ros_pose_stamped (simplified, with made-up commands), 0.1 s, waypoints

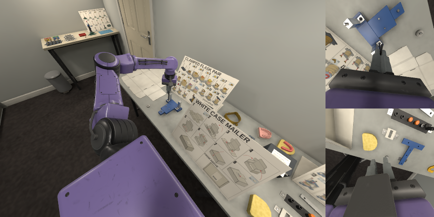R 411 -300 212, 0 0 -100, 48 -87 0, 20. L 490 495 131, 0 0 -100, -69 73 0, 4. Base. Head 52 52. Camera 96 59 672, 38 49 -79, 79 -61 0
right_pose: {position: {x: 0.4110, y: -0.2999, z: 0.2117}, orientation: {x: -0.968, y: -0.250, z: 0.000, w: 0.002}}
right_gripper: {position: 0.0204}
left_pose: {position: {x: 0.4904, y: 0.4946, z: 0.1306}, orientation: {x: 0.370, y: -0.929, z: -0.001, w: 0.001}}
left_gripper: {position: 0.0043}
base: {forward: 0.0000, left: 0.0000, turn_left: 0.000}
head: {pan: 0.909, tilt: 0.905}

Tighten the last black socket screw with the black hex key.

right_pose: {position: {x: 0.4112, y: -0.2996, z: 0.2120}, orientation: {x: -0.968, y: -0.250, z: -0.001, w: 0.002}}
left_pose: {position: {x: 0.4921, y: 0.4934, z: 0.1305}, orientation: {x: 0.649, y: -0.761, z: 0.000, w: 0.001}}
left_gripper: {position: 0.0000}
base: {forward: 0.0001, left: 0.0000, turn_left: 0.001}
head: {pan: 0.894, tilt: 0.905}
